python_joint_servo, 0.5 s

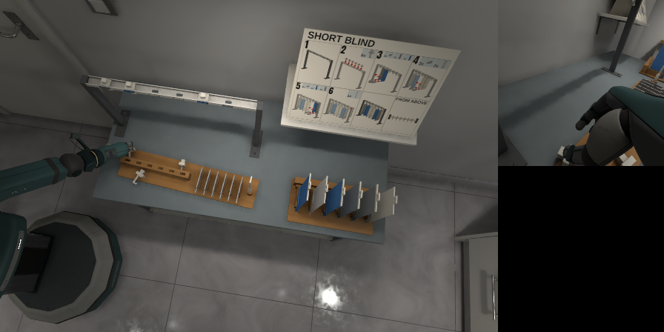R joints -51 29 103 2 43, 433 523 97, -16 46 -87, 95 31 0, 16, tips 15 25 124, 15 69 126, 7 44 74. Torso joints 474. Base. Camera 957 184 1316, -4 27 -96, 98 17 1
arm.servo_j([-0.898, 0.512, 1.804, 0.030, 0.752])
arm.gripper.move(0.016)
arm.move_thumb(0.015, 0.025, 0.124)
arm.move_index(0.015, 0.069, 0.126)
arm.move_middle(0.007, 0.044, 0.074)
torso.move(0.474)
base.move(0.000, 0.000, 0.000)

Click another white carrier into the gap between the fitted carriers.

arm.servo_j([-0.879, 0.560, 1.789, -0.010, 0.772])
arm.move_thumb(0.015, 0.025, 0.125)
